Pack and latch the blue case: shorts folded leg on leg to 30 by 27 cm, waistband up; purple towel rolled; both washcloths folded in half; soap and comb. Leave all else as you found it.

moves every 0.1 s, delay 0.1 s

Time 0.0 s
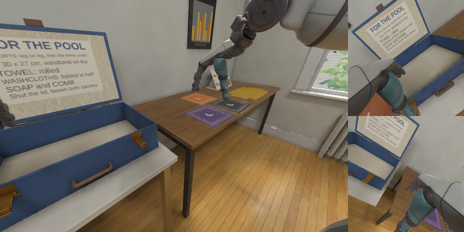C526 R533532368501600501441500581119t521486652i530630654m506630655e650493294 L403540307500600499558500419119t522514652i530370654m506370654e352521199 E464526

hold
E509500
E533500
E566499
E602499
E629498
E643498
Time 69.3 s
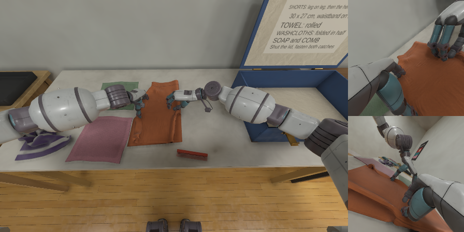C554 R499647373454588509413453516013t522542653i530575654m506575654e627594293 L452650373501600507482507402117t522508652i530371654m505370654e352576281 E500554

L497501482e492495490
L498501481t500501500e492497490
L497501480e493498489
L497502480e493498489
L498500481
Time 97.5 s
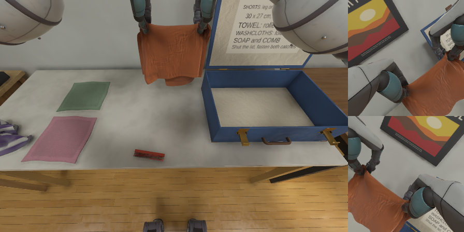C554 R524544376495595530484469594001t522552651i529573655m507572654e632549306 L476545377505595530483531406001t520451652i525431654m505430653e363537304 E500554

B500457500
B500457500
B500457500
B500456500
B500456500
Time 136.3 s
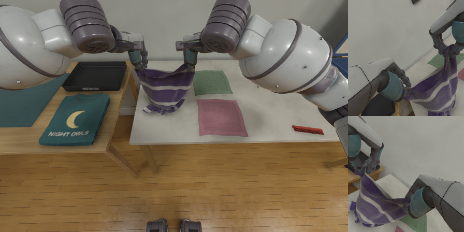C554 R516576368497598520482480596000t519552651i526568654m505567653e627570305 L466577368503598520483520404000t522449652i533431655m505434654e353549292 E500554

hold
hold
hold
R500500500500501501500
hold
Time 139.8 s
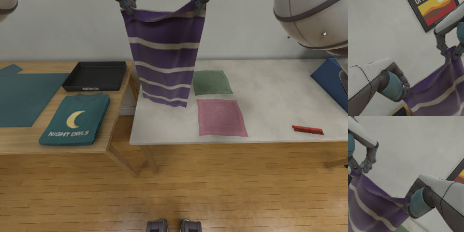C554 R518529371492590543485456589000t519552651i526568654m506567653e625550312 L467529371507590543484544411000t519449652i528430655m505434654e354533295 E500554

R501484501502500500500 L500483501
R501488501502500500500 L500487500502500500500
R501493500
L500498500
hold
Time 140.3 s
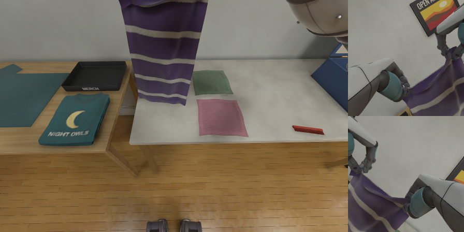C554 R518521372492588546485453587000t519552651i526568654m506567654e625545313 L467521371508588546485547413000t519449652i528430655m505434654e355530295 E500554

hold
hold
hold
R500500500
hold
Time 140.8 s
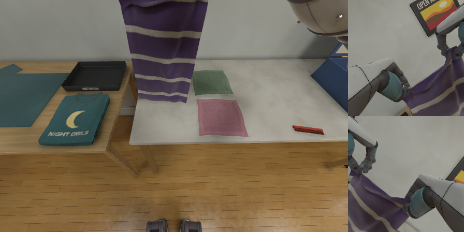C554 R518521371492588546485453587000t519552651i526568654m506567654e625545312 L467521372508588546485547413000t519449652i528430655m505434654e355530295 E500554

hold
hold
hold
hold
hold
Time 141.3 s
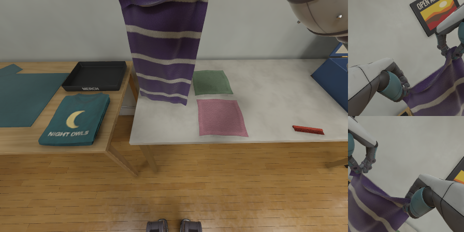C554 R518521372492588546485453587000t519552651i526568654m506567654e625545313 L467521372508588546485547413000t519449652i528430655m505434654e355530295 E500554

hold
hold
hold
hold
hold
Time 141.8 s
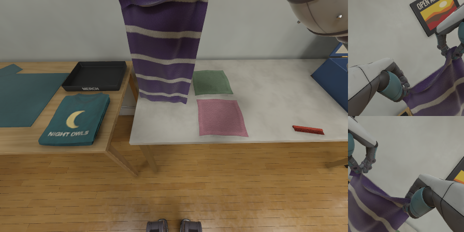C554 R518521372492588546485453587000t519552651i526568654m506567654e625545313 L467521372508588546485547413000t519449652i528430655m505434654e355530295 E500554

hold
hold
hold
hold
hold
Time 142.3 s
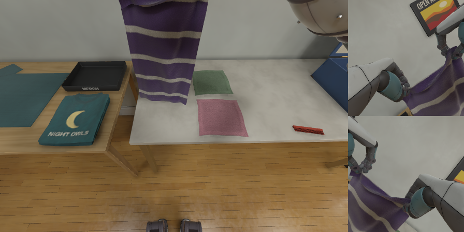C554 R518521372492588546485453587000t519552651i526568654m506567654e625545313 L467521372508588546485547413000t519449652i528430655m505434654e355530295 E500554

hold
hold
hold
hold
hold
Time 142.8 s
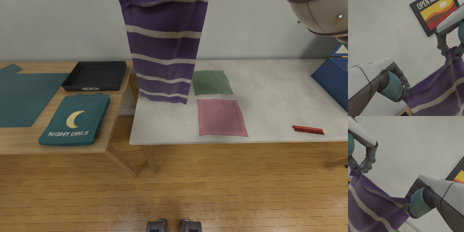C554 R518521372492588546485453587000t519552651i526568654m506567654e625545313 L467521372508588546485547413000t519449652i528430655m505434654e355530295 E500554

hold
hold
hold
hold
hold
L500500500
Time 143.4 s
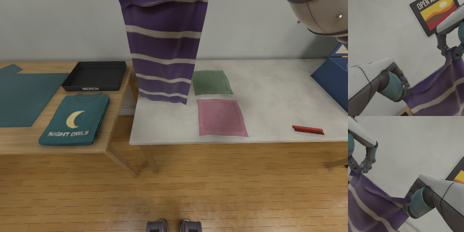C554 R518521372492588546485453587000t519552651i526568654m506567654e625545313 L467521372508588546485547413000t519449652i528430655m505434654e355530295 E500554

hold
hold
hold
hold
R499500505 L500500505
R499499512 L499499511501500500500
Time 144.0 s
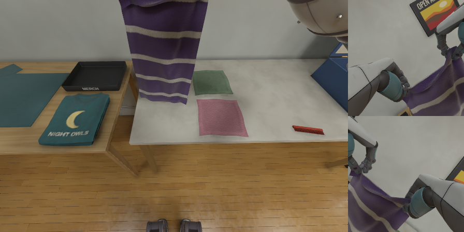C554 R518521372492588546485453587000t519552651i526568654m506567654e625545313 L467521372508588546485547413000t519449652i528430655m505434654e355530295 E500554

R498499519 L498499519e501501502
R497499524501500501500 L496499525e503500503
R496499529 L496499529501499500500e504501505
R496499532502501500500 L496500532e505503507
R496499533 L497499533502500499500e507504508
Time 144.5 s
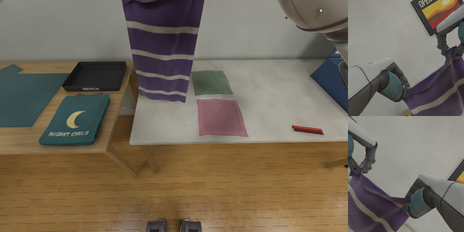C554 R517521383492588547485453587000t519552651i526568654m506567654e623546315 L466521383508588547485548413000t519449652i528430655m505434654e357531297 E500554

R497499533502501500500 L497499533502500499500e507504508
R497499533 L496498533502499499500e507504508
R497499533502500501500 L497499532502499500500e509501509
R497499532502500501500 L497499532
R497500532502501501500 L498499532502499500500
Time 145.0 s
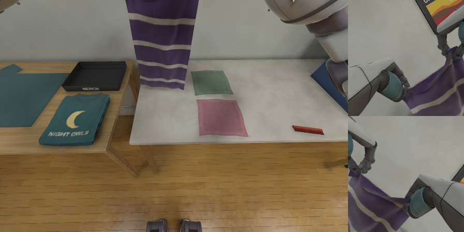C554 R515520400492587548486451586000t519552651i526568654m506567654e617546318 L464521400508587549486549414000t519449652i528430655m505434654e361532302 E500554

R498500533503501500500 L497500533
R498500533 L498500533502500499500
R498500533502501500500e490498506 L498500533503500500500
R498500532502501501500 L499500532503499500500
R499500532 L499500532e513499511
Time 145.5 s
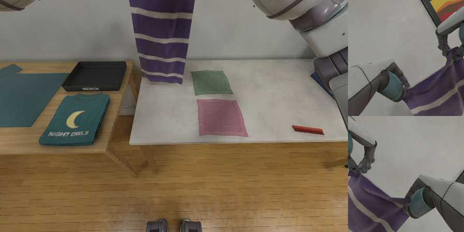C554 R514519417493586551487449585000t519552651i526568654m506567654e611546322 L463520417508586551487551415000t519449652i528430655m505434654e367533307 E500554

R500501533502500500500 L500500533e513498511
R500501534502500500500 L500500534502500499500e513499511
R499502535502500500500 L500501535e515502512
R500501538 L499500538502500500500e517501513
R500500540502500501500 L500500540502499500500e521499515
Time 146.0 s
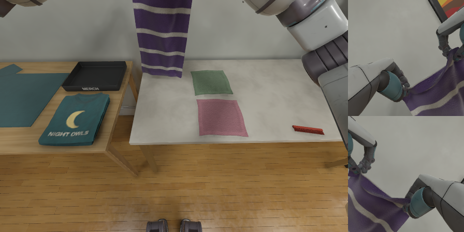C554 R514519434493585552488447584000t519552651i526568654m506567654e604546325 L463521434508585552488553416000t519449652i528430655m505434654e374533313 E500554

R500503542502500501500 L500503542502499500500e522501515
R500502543 L501501543e524500515
R500503543502501500500 L500503543502500500500e524498515
R499504542503500500500 L500504542502500500500
R499505539 L499504540503500500500
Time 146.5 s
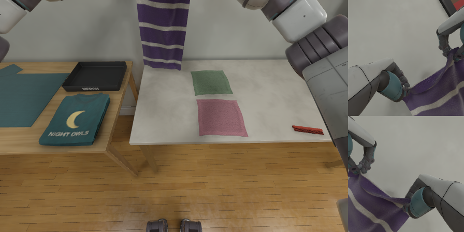C554 R514520456492584553488446583000t519552651i526568654m506567654e593543330 L463522456507584553488554417000t519449652i528430655m505434654e386532321 E500554

R500504536 L500502537
R500504531502501501500 L500503531
R500505527e481494505 L501504526502500499500
R500505520503500500500e487496504 L500505520
R499506514e492499502 L500506514502500500500
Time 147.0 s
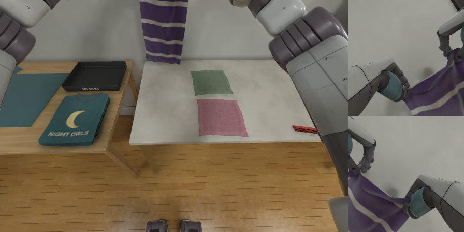C554 R514523472492583555489444582000t519552651i526568654m506567654e582540334 L463524472508583555488556418000t519449652i528430655m505434654e398532328 E500554

R500511505 L500510505
R500516497 L501515497502500500500
R500524489 L499524489
R500530483 L500530484e479520490
R500532480 L499532481e478517490
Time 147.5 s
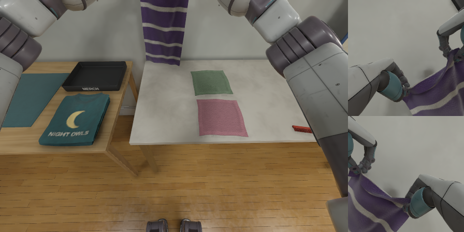C554 R514531472492582557488443581000t519552651i526568654m506567654e582544333 L463532472508582557488558419000t519449652i528430655m505434654e398536328 E500554

R500528479 L500529480
R500525478499500500500 L500526478499500500500
R500523477 L500524477498500500500
R500521476498500500500e518514491 L500520476
R501520475e519513491 L500521475498500500500
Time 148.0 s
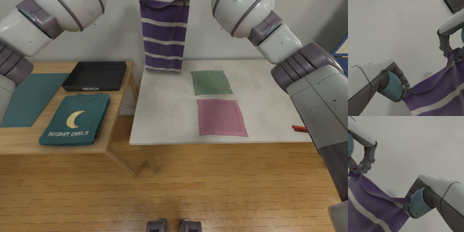C554 R514545461492582557488443581000t519552651i526568654m506567654e592557329 L463546461508582556488557419000t519449652i528430655m505434654e388545322 E500554

R500519473498500500500e518513490 L500520473
R500520472498500500500 L500520472498500500500
R500519472498500500500 L500518472498500500500
R500520472498500500500 L500520472
R500520473 L500520473498500501500e484507487
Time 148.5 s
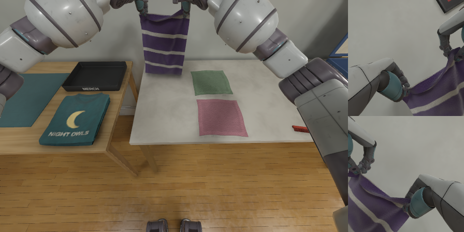C554 R514555448492584554489445583000t519552651i526568654m506567654e601564324 L463556447508584554489555417000t519449652i528430655m505434654e379552316 E500554

R500519473498500500500 L500520474
R500520474 L500519474498500500500
R500521474498500499500e514510490 L500522474
R501521475 L500521475498500500500
R500520475498499500500 L500522475
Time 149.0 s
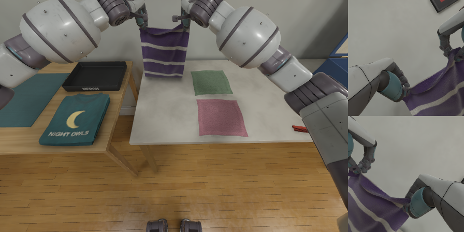C554 R514565434493585553488447584000t519552651i526568654m506567654e608572318 L463566434508585553489553416000t519449652i528430655m505434654e371557309 E500554

R500521475498500500500 L500521475e488506487
R500520475 L500521475499500500500e488506487
R500521474499500500500 L500520475498500500500
R501522474498500500500 L500523475
R500521475 L500522476
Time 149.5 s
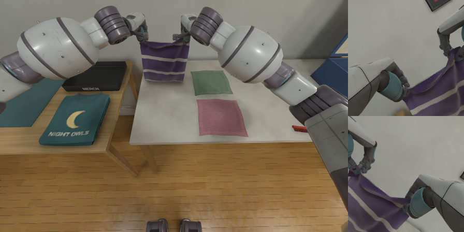C554 R514576421493586551488448585000t519552651i526568654m506567654e614578312 L463577421507586551489551415000t519449652i528430655m505434654e365562303 E500554

R500521476498500499500e510509489 L500522475499501501500
R500522475e511508489 L500522475498500501500
R500521475 L500521475498500500500
R500523474498500500500 L500522475
R501521475 L500521475499500500500e491505487
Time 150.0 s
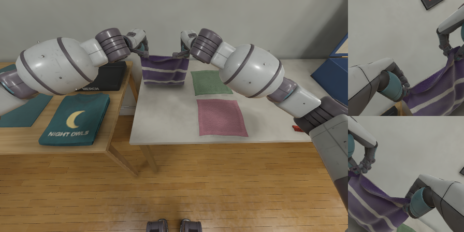C554 R514588407493587549488450586000t519552651i526568654m506567654e620585304 L463589407507587549488550414000t519449652i528430655m505434654e359568294 E500554

R500521475 L500521475
R500521475499500500500 L500521475498500501500
R500522475498500500500 L500523475
R500521475e508507488 L500521475
R500521474 L500522475499500500500
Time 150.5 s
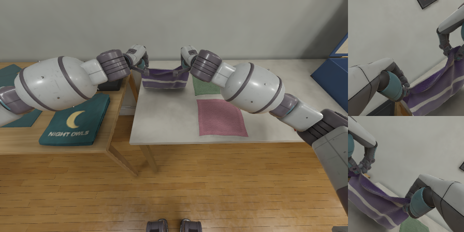C554 R514598395493588548488452587000t519552651i526568654m506567654e623591299 L463599395506588548488548413000t519449652i528430655m505434654e356571289 E500554

R500521474499500499500 L500521475498500500500
R500522474498500499500 L500522475
R500521475 L500521474e493505488
R500521474498500500500 L500522474499500500500
R500521474e507508487 L500521475
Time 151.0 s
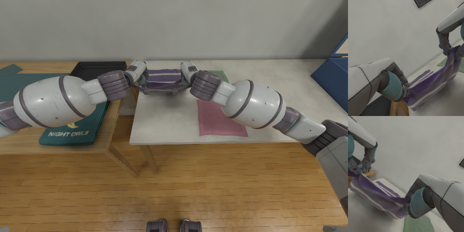C554 R514609382494589546488454588000t519552651i526568654m506567654e626596292 L463610382506588546488547412000t519449652i528430655m505434654e353575282 E500554

R500520474 L500521475498500500500
R501521475499500499500 L500521475
R500522474498500499500 L500521474498500500500
R500521475498500500500 L500521474
R500521474498500500500e505508486 L500521474e496505488
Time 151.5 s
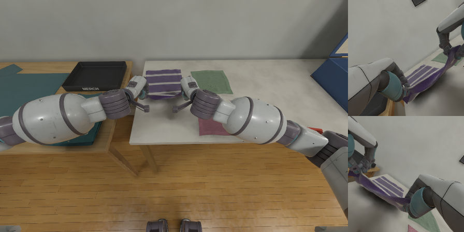C554 R514619369494590544488455589000t519552651i526568654m506567654e629601285 L463620369507590544488545411000t519449652i528430655m505434654e350579276 E500554

R500520474e506507486 L500521475499500501500
R500520474499500499500e505507486 L500520474498500501500
R500520475e504509486 L500520476
R500512484499500500500 L500513484
R500505493 L500505494
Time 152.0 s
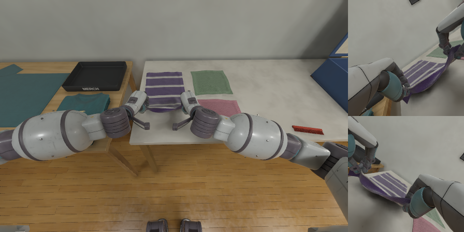C554 R514629357494590543487457589000t519552651i526568654m506567654e631605277 L463630357506590542488543411000t519449652i528430655m505434654e348582270 E500554

hold
hold
hold
hold
R500507489 L500507489
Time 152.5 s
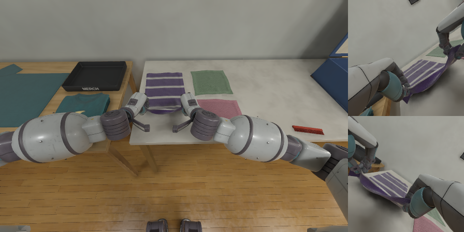C554 R514630356494590542488457590000t519552651i526568654m506567654e631606276 L463631356506590542487543410000t519449652i528430655m505434654e348582269 E500554

R500515479 L500515479
R500520471 L500520472
R500517471e504507484 L500518472
R500517474 L500518473
R500515478 L500516477499500500500
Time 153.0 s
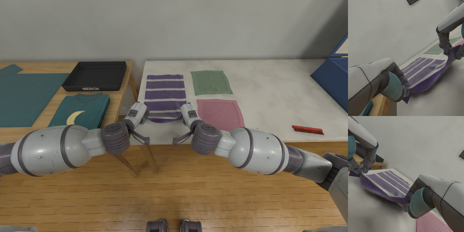C554 R514637345494590542488457590000t519552651i526568654m506567654e633610270 L463638345506590542487543411000t519449652i528430655m505434654e347586264 E500554

R500513482 L500513482
R500508486499500500500 L500508487
R500505492 L500505493
Le499498502
hold
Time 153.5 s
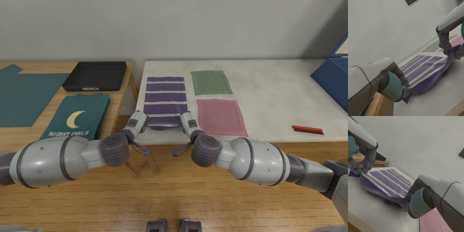C554 R514642338494591542488458590000t519552651i526568654m506567654e633612265 L463643338506591542488542410000t519449652i528430655m505434654e346588259 E500554

L500500500
hold
hold
hold
hold
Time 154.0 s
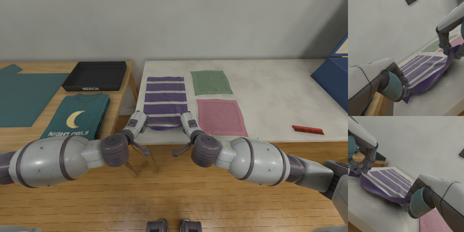C554 R514642338494591542488458590000t519552651i526568654m506567654e633612265 L463643338506591542488542410000t519449652i528430655m505434654e346587260 E500554

R501499502497500499500 L500499502497500500500
R501497504494500499500 L500497504494500501500
R500495507490501499500e496492518 L500495507490499502500
R500494508486501498500 L499495508486499502500
R500493510483501498500 L499494510483499502500
R500494511481501498500 L499494511482499502500
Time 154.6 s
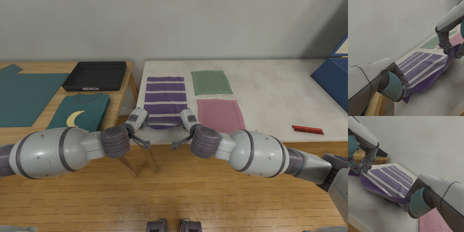C554 R514640340496595530488470595000t519552651i526568654m506567653e632610271 L463642340504595530488530405000t519449652i528431655m505434654e347585265 E500554

R500495512481502498500 L500494511481498502500
R500496512481502497500 L500496512480498502500e510488528
R500497513481501498500 L500498513480499502500e511488528
R500499514481500499500 L500499514481500501500
R500501515480500500500e488490522 L500501514481500500500
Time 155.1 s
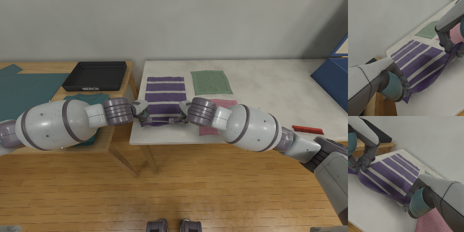C554 R514639344500600498490502599000t519552651i526568654m506567653e626606284 L462640344500600498490498401000t519449652i528431655m505434654e351580277 E500554

R500501515480500500500 L499501515481500500500
R500501516481500500500 L499501516480500500500
R500503516481500500500 L500502516480500500500
R501503517481500500500 L500502517481500500500
R501503517481500500500 L500504516481500500500
